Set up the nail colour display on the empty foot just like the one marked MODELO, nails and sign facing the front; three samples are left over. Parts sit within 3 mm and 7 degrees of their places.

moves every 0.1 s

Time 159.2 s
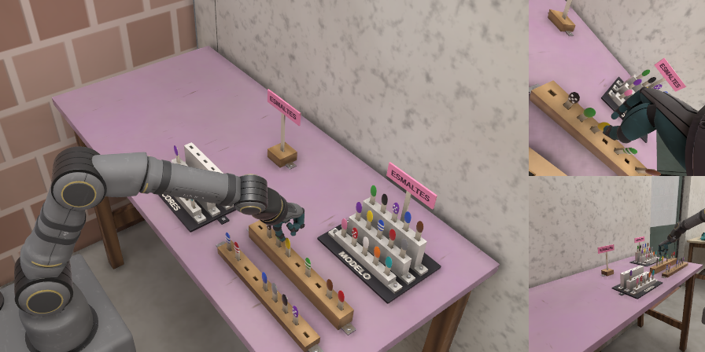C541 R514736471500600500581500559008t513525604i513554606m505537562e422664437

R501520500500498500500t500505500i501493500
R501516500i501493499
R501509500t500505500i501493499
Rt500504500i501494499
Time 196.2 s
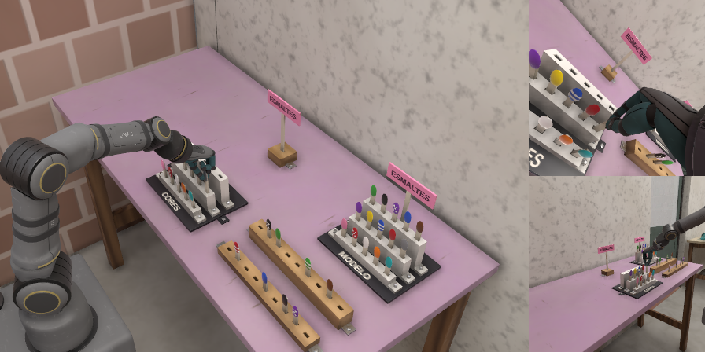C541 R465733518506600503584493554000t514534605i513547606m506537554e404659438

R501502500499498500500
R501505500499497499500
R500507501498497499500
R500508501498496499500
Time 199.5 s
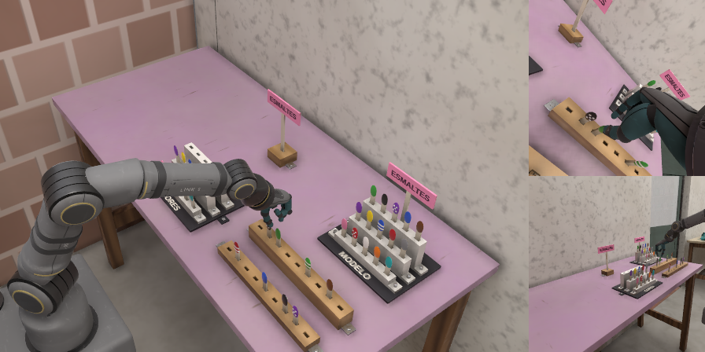C541 R508733479500600500581500559008t513525604i513554606m505536562e422664427

R507501493500501500500
hold
hold
hold
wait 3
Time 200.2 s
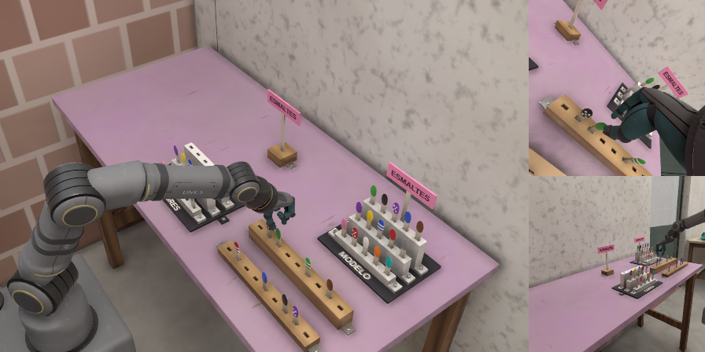C541 R509733478500600500581500558008t513525604i513554606m505536562e423664426

R500500501
hold
hold
R500500500
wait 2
R500503500
R500507500500499500500
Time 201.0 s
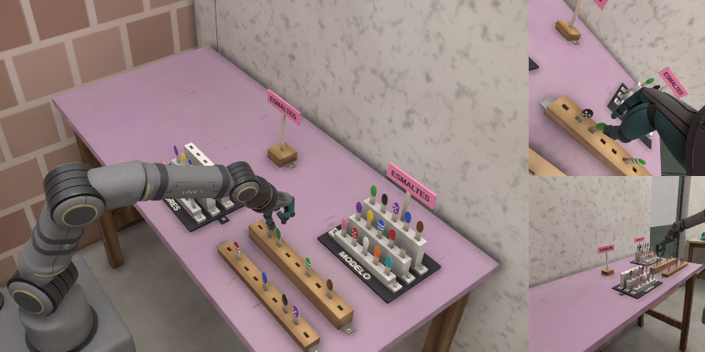C541 R509733478500600500581500558008t513525604i513554606m505536562e423664426

R500515500
R501520500t500503500i500496500
R501520500500499500500t499505500i500494500
R500516500i500494500
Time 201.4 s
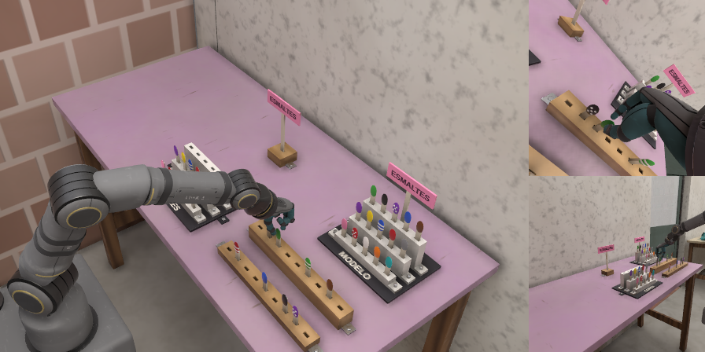C541 R509739478500600500581500559004t513527605i513551606m505536562e425665426

R500509500500499500500t500505500i501494500
Rt500504500i501494500
Rt500505500i501494499
R500499500t500502499i500496498
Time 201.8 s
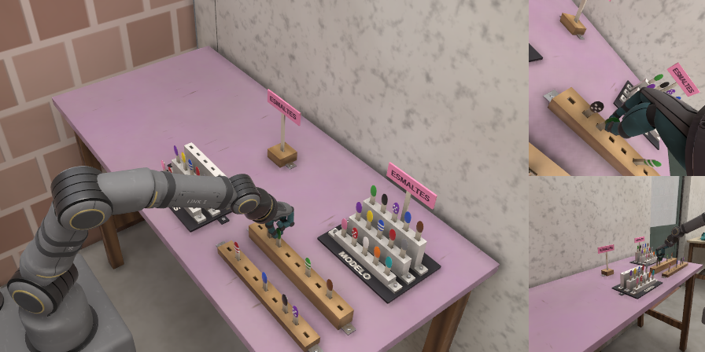C541 R509741478500600500580500560000t513531605i514546606m505536562e425666426

R500492500t501506497i501493497m500500498
R500485502t501507497i501493497m500500497
R500477512i501493498
R499474524m500500497
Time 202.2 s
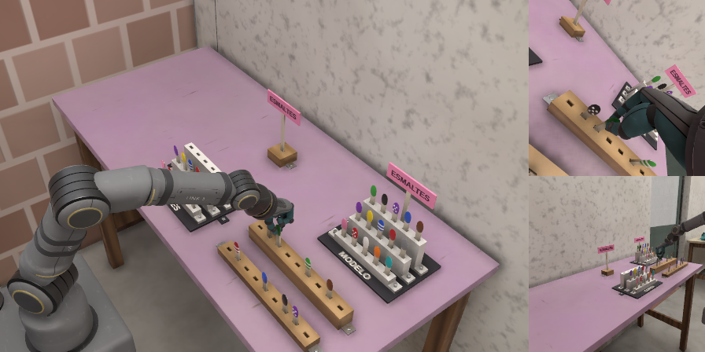C541 R509738479500600500580500560000t513532604i514545605m505537560e424665426

R496476542m500500497
R491480555
R485485563500501500500t501507498m500500497
R479488566501501499500
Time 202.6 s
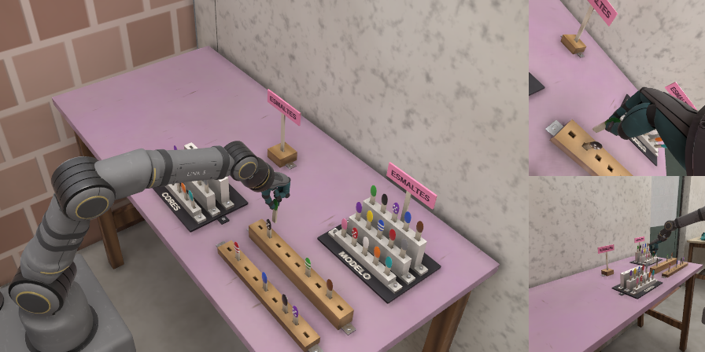C541 R507731494500600500580500560000t513531604i514545606m505537557e425665433

R474490565501502498500
R470491564
R466491562501502498500m500501499
R463491560501502499500
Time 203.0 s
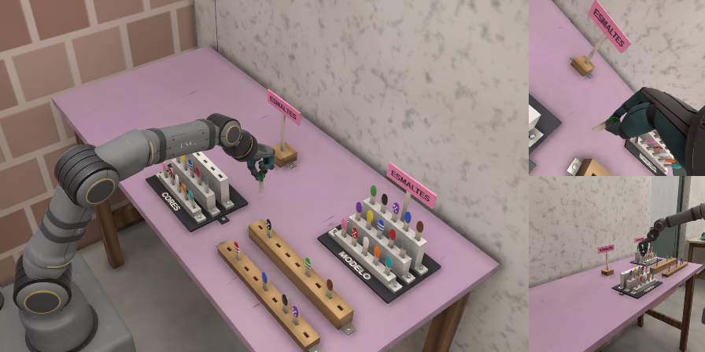C541 R498728515501600501581499558000t513532604i514545606m505537555e424666442

R459491557502502499500
R456492554502502499500
R453492551502502498500
R450492549
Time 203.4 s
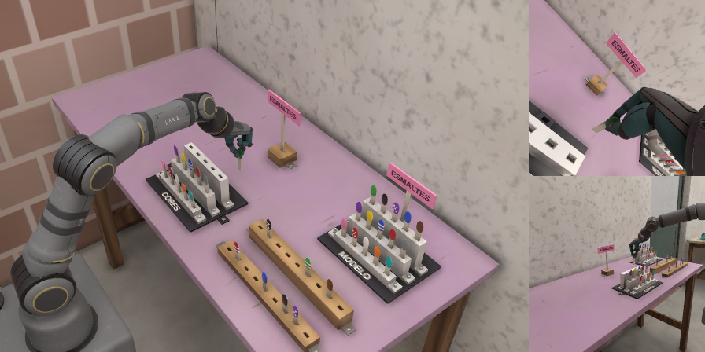C541 R484725533503600502583497556000t513532604i514545606m505538554e421667450

R447492546e489504520
R444493542501501499500e489504519
R442495537
R443496532501501499500
